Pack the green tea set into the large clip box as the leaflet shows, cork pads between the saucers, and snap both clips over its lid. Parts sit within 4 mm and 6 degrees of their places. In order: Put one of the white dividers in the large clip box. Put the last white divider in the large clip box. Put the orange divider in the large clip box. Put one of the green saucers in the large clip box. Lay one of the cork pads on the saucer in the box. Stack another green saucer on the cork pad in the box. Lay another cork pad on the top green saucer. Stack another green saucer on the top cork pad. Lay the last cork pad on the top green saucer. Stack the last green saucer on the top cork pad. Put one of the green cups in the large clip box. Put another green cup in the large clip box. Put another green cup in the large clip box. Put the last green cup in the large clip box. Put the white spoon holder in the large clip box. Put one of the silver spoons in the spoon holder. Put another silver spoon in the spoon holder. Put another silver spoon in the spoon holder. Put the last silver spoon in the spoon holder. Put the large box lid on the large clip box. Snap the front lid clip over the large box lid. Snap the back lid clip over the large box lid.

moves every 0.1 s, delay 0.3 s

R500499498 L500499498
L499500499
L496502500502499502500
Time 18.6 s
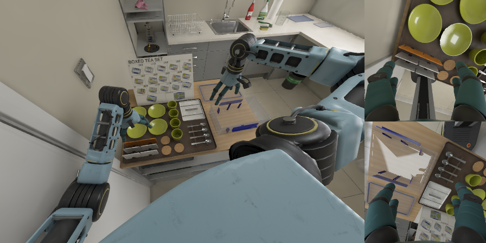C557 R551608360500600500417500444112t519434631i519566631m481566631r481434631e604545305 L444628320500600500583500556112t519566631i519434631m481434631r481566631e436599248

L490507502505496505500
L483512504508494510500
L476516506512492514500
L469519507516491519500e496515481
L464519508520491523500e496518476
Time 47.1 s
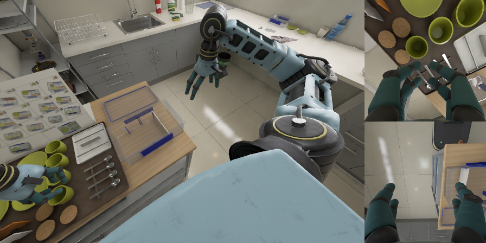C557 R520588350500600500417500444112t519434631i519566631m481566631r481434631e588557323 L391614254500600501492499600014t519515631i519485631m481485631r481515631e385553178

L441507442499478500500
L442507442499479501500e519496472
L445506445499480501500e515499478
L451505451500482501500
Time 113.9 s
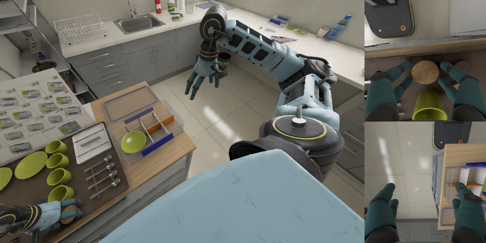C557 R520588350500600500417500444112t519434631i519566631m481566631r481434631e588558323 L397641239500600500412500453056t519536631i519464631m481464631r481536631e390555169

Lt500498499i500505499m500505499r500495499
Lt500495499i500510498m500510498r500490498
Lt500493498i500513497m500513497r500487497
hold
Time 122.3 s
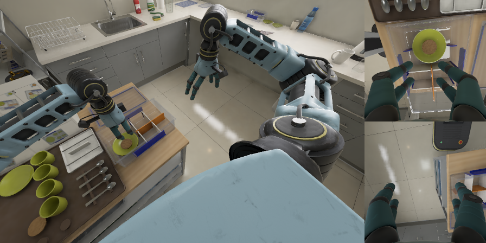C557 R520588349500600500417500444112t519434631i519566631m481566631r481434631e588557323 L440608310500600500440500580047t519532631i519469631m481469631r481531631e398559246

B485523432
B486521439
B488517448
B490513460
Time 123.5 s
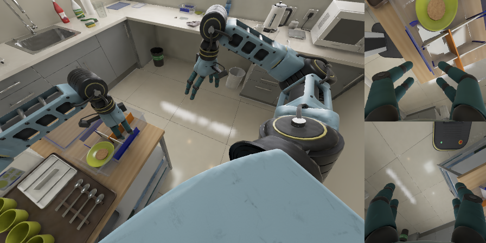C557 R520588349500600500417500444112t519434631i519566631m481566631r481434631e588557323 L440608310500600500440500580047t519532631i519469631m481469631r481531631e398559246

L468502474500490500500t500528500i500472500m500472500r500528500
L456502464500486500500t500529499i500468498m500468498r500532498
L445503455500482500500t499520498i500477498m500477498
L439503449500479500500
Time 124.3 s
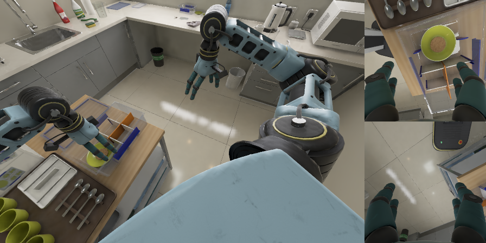C557 R521588349500600500417500444112t519434631i519566631m481566631r481434631e588557323 L417609291500600501420499560112t518568629i519431630m481431630r481568629e384560221

L434505445499477500500
L434507445499477500500
L434509445499477500500
L434511446499478501500
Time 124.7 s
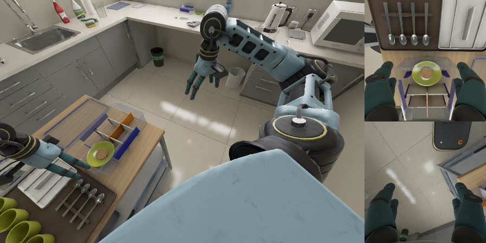C557 R521588349500600500417500444112t519434631i519566631m481566631r481434631e588557323 L395611272501600501407500536112t518568629i519431629m481431629r481569629e382558196

L435513446499478501500
L435515447499478501500
L436516447500478501500
L435517447500478501500
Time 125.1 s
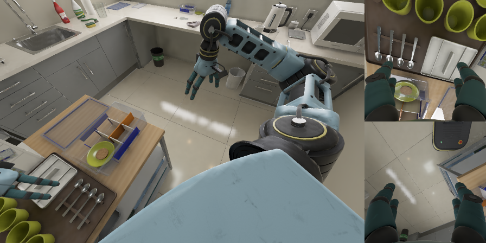C557 R520588350500600500417500444112t519434631i519566631m481566631r481434631e588557323 L373615254501600501401501511112t518568629i519431629m481431629r481569629e385555179

L435517446500478501500
L436516447499478501500
L440515450499479501500
L445514455499480501500
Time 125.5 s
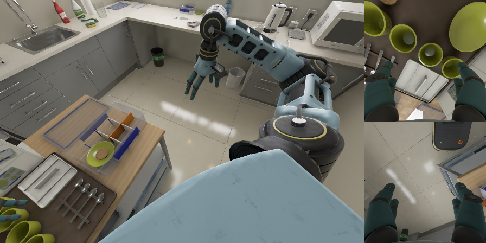C557 R520588350500600500417500444112t519434631i519566631m481566631r481434631e588557323 L351621236501600501401501485112t518568629i519431629m481431629r481569629e389553171

L457511464500484502500
L469508474500489502500
L482504485500494502500
hold
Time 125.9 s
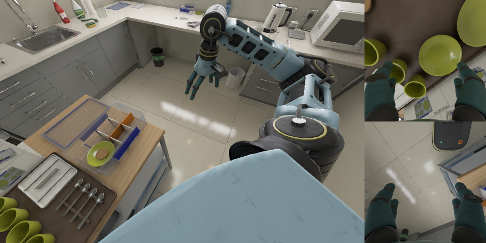C557 R520588350500600500417500444112t519434631i519566631m481566631r481434631e588557323 L332626221501600501407502463112t518568629i519431629m481431630r481569629e388554172

L498500498
hold
hold
hold
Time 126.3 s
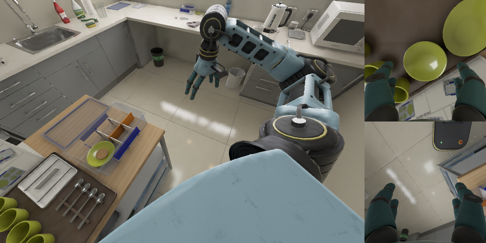C557 R520588350500600500417500444112t519434631i519566631m481566631r481434631e588557323 L327627217500600501409500458112t518568629i519431629m481431630r481569629e388555172

hold
L502499500
L503499501
hold
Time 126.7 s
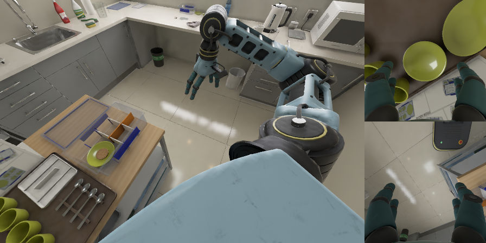C557 R520588350500600500417500444112t519434631i519566631m481566631r481434631e588558323 L327627217500600500409500458112t518568629i519431629m481431630r481569629e388555172

hold
hold
L500507499
L500515499
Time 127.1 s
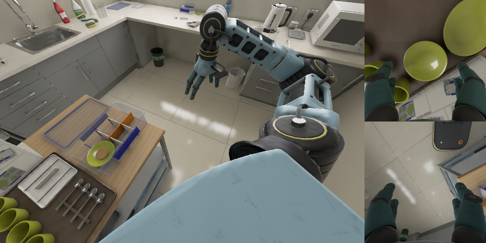C557 R520588350500600500417500444112t519434631i519566631m481566631r481434631e588558323 L328627217500600500409500458112t518568629i519431629m481431630r481569629e388555172

L500525499
L500530499
L500528499
L501522500500500500500
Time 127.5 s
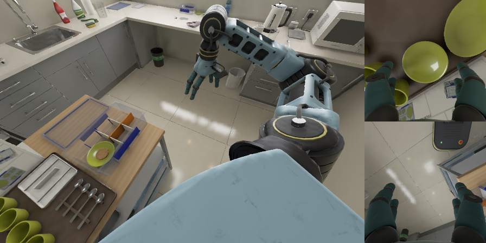C557 R520588350500600500417500444112t519434631i519566631m481566631r481434631e588558323 L327631217500600501409500458112t518568629i519431629m481431630r481569629e387556173

L501513499
hold
hold
hold
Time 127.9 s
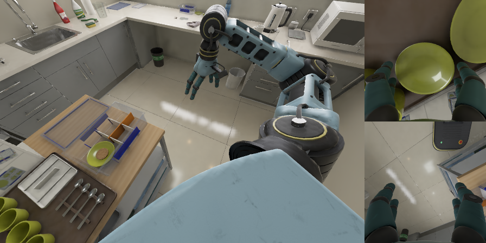C557 R520588350500600500417500444112t519434631i519566631m481566631r481434631e588557323 L327639217500600500409501458112t518568629i519431629m481431630r481569629e387558176

hold
L501499500t500492502i500506502m500505502r500495502
L501500501
Lm500505501
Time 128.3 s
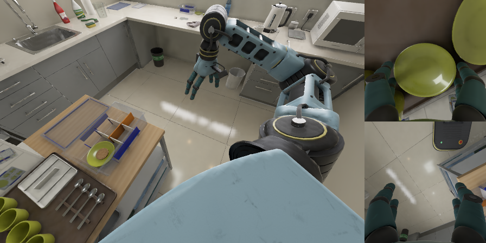C557 R520588350500600500417500444112t519434631i519566631m481566631r481434631e588557323 L327640217500600500409500458112t518568629i519431629m481431630r481569629e387558176

Lt500499501i500502501m500502501r500495501
Lt500494502i500508503m500508503r500493503
L501499500t500490503i500514504m500514505r500487504
L501495500t500487503i500518504m500519505r500484504
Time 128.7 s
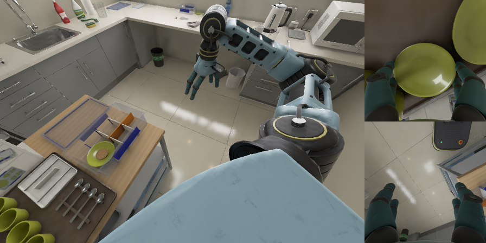C557 R520588350500600500417500444112t519434631i519566631m481566631r481434631e588557323 L327640217500600500409500458112t518564631i519435631m481434630r481564631e387559176

L501489499
L501477499m500517504
L502465500
L505453504
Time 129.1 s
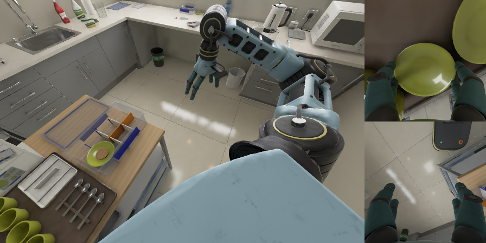C557 R520588350500600500417500444112t519434631i519566631m481566631r481434631e588558323 L327639217500600500409500458109t519562631i519437632m481436632r481562632e387558176

L512448509500502500500
L526455523500507500500
L541468538500512500500
L552480548499516500500
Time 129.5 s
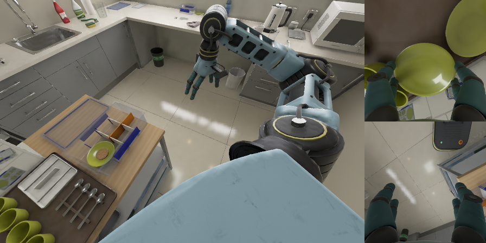C556 R521588350500600500417500444112t519434631i519566631m481566631r481434631e588557323 L328625218500600500409500458109t519562631i519437631m481436631r481562632e388554172

L557486553500517499500
L559489554500518499500
L559490555500518499500
L559490554500518499500
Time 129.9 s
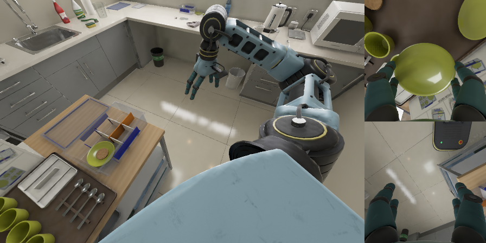C557 R520588350500600500417500444112t519434631i519566631m481566631r481434631e588558323 L343617233499600500404499473109t519562631i519437631m481436631r481562632e388553171

L559490555500517499500
L559490555501517499500e489510538
L560491555501518499500e490510542
L560493554501518499500e492511549
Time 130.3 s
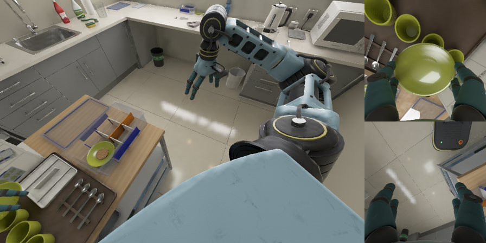C557 R520588350500600500417500444112t519434631i519566631m481566631r481434631e588558323 L362613251499600499400499493109t519562631i519437631m481436631r481562632e385556179

L559496554500518499500e494511554
L559498554500517500500
L558500553500517500500
L555501550501516500500
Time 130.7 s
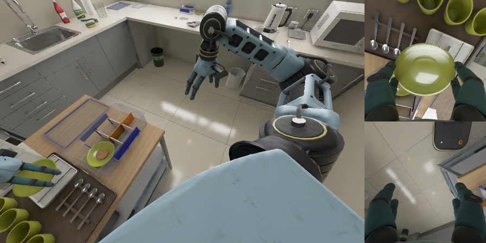C557 R520588349500600500417500444112t519434631i519566631m481566631r481434631e588557323 L382612270500600500401500514109t519562631i519437631m481436631r481562632e382560194

L549501545501515500500
L539501535501512499500
L528501524501508499500
L516500513501505500500
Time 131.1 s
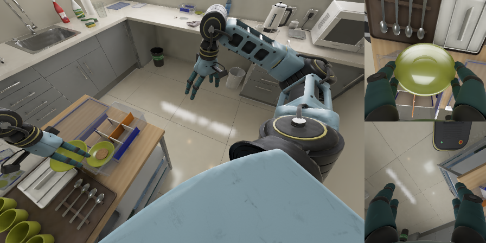C557 R520588349500600500417500444112t519434631i519566631m481566631r481434631e588557323 L400612288499600499405500533109t519562631i519437631m481436631r481562632e383563214

L507499505501502500500
hold
hold
hold
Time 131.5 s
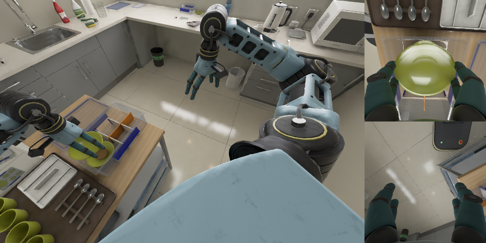C557 R521588349500600500417500444112t519434631i519566631m481566631r481434631e588557323 L407612295499600500408500540109t519562631i519437631m481436631r481562632e385564222

hold
hold
L500500498
hold
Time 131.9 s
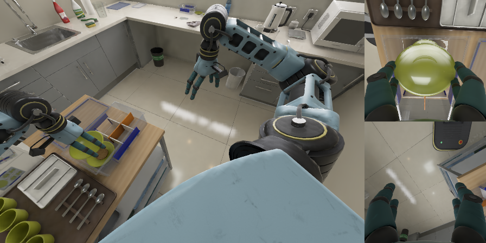C557 R521588349500600500417500444112t519434631i519566631m481566631r481434631e588557323 L407612295500600500408500540109t519562631i519437631m481436631r481562632e385564222

hold
hold
L500507498
L499516498t499487503i501516504m501516504r501486503
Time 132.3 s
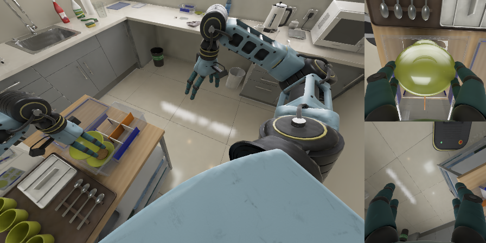C557 R521588349500600500417500444112t519434631i519566631m481566631r481434631e588557323 L407612295500600500408500540109t519562631i519437631m481436631r481562632e385564222

L499527498
L499534499
L500538499
L500538499
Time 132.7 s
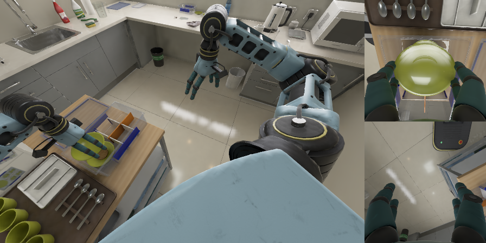C557 R521588349500600500417500444112t519434631i519566631m481566631r481434631e588557323 L407617295500600500408500540109t518562631i519437631m481436631r481562632e385566221

L500532498
L500524498
L500517498
L500512498
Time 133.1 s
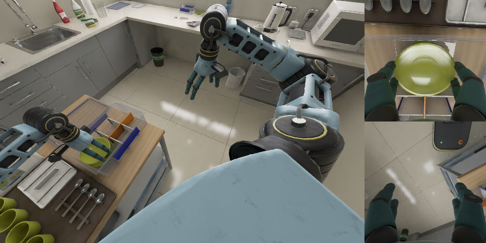C557 R521588349500600500417500444112t519434631i519566631m481566631r481434631e588557323 L406629295500600499408500540109t518562631i519436631m481435631r481561632e387570221

L500507499
L500503499
hold
hold
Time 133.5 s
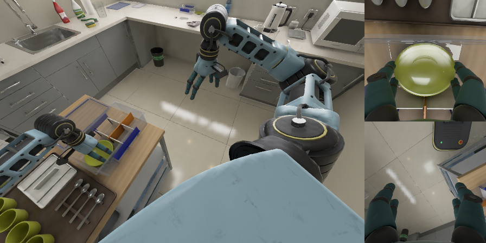C557 R521588349500600500417500444112t519434631i519566631m481566631r481434631e588557323 L406634295500600500408500540109t518562631i519436631m481435631r481561632e387572221

hold
Lt500494502i500508503m500508503r500494502
Lt500501500i500499500m500499500r500499500
Lt500502500i500498500m500498499r500502500
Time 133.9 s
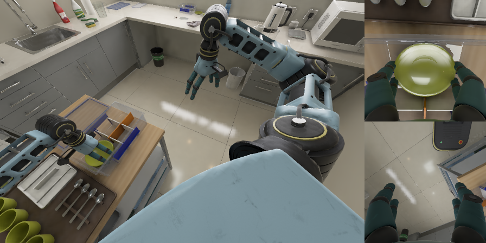C557 R521588349500600500417500444112t519434631i519566631m481566631r481434631e588557323 L406635295500600500408500540109t518562631i519436631m481435631r481561632e387572221

Lt500504499i500497498m500497498r500504498
Lt500507498i500495497m500495497r500507497
Li500496498
L500500499i500498499m500499499
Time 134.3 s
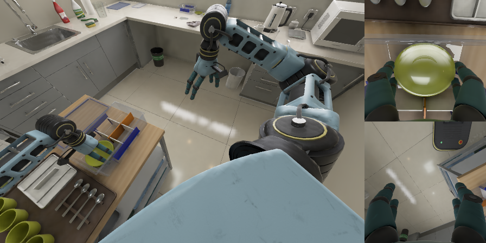C557 R521588349500600500417500444112t519434631i519566631m481566631r481434631e588557323 L406635295500600500408500540112t518565631i519434631m481433630r481564632e387572221

Lt500500499
L500495499m500501501
L500486499
L500472499
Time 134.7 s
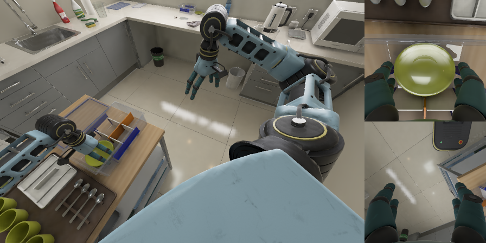C557 R521588349500600500417500444112t519434631i519566631m481566631r481434631e588557323 L406635295500600500408500540112t518570629i519430629m481430628r481569629e387572221

L500459499
L500449497
L500443495
L496448483
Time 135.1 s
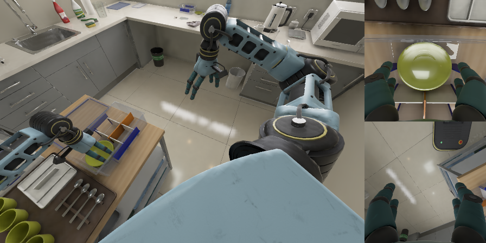C557 R521588349500600500417500444112t519434631i519566631m481566631r481434631e588557323 L406627295500600500408500540112t518569628i519430629m481430629r481570629e386570220

L490461463499501500500
L485479443
L481495429
L479506422499501499500
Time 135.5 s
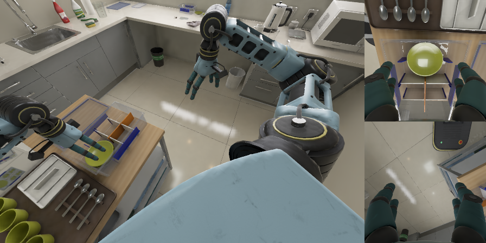C557 R520588349500600500417500444112t519434631i519566631m481566631r481434631e588557323 L405610290499600501408499540112t518569628i519430629m481430629r481570629e384564216

L479511420499501499500
L479513420
L480514420499501500500
L480515420
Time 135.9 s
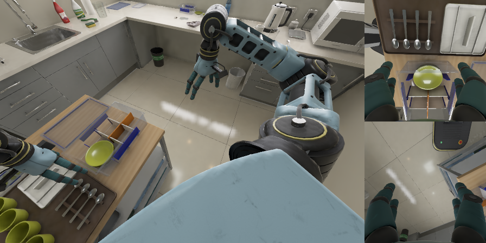C557 R521588349500600500417500444112t519434631i519566631m481566631r481434631e588557323 L399610266500600501409499541112t518569628i519430629m481430629r481570629e383560191

L480515420499501500500
L480515420499501500500e549464437
L480515421499501500500e553467445
L481514424499501500500e553472456
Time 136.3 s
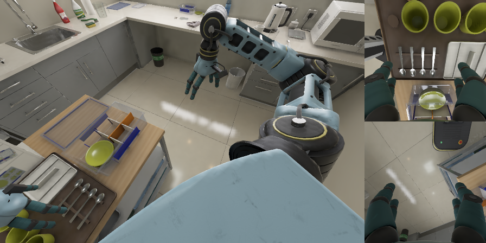C557 R520588350500600500417500444112t519434631i519566631m481566631r481434631e588557323 L392615239500600501409499542112t518569628i519430629m481430629r481570629e393548163

L482513429
L485511440499501500500
L489508454
L493505469
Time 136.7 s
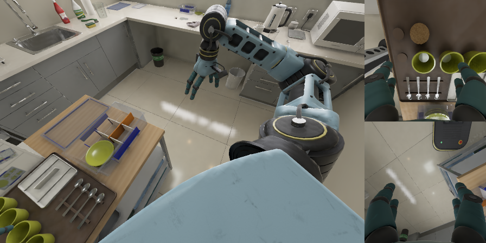C556 R520588350500600500417500444112t519434631i519566631m481566631r481434631e588558324 L385621214500600501410500543112t518569628i519430629m481430629r481570629e411538147

hold
L499501493
hold
hold
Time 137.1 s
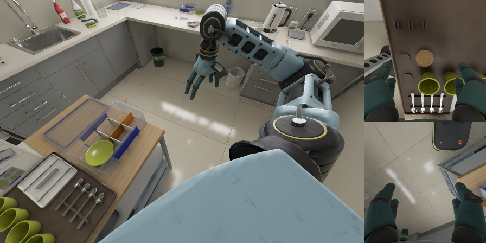C556 R520588350500600500417500444112t519434631i519566631m481566631r481434631e588558324 L383623201500600500410500544112t518569628i519430629m481430629r481570629e419534143

hold
hold
hold
hold
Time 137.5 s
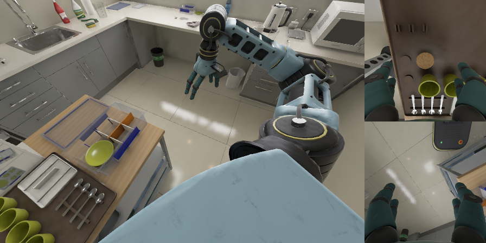C556 R520588350500600500417500444112t519434631i519566631m481566631r481434631e588558324 L382623201500600500410500544112t518569628i519430629m481430629r481570629e419534143

L501500500
hold
hold
hold
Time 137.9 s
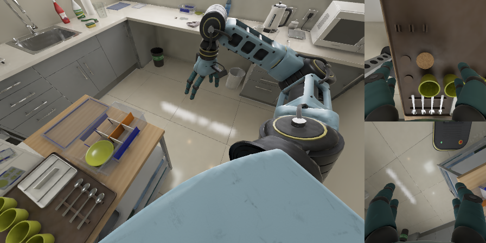C556 R520588350500600500417500444112t519434631i519566631m481566631r481434631e588558324 L382623201500600500410500544112t518569628i519430629m481430629r481570629e419534143

L501502499t500492503i500510502m500513502r500489502
L501505499i500511502
L501508499t500488502i500511502r500489502
L500509499t500487500i500514500m500512500r500487500
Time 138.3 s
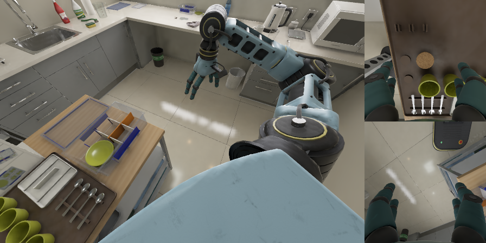C556 R520588350500600500417500444112t519434631i519566631m481566631r481434631e588558324 L382623201500600500410500544112t518568629i519432629m481433630r481567630e419534143

L500510499t500489500i500513500m500512500r500488500
L501510500t500489500i500512500m500511500r500488500
L501512500t500488500i500513500m500512500r500488500
L501516499t500489500i500512500m500512500r500488500
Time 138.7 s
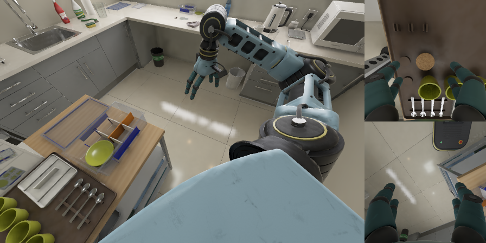C556 R520588350500600500417500444112t519434631i519566631m481566631r481434631e588558324 L382626201500600500410500544087t518552631i519449631m481449631r481552631e417534144

L501524499t500499500i500503500m500503500r500497500
L501529499t500495500i500509500m500508500r500491500e486510506
L501528499t500498500i500503500m500502500r500498500
L501522500t500494499i500508499m500508499r500492499
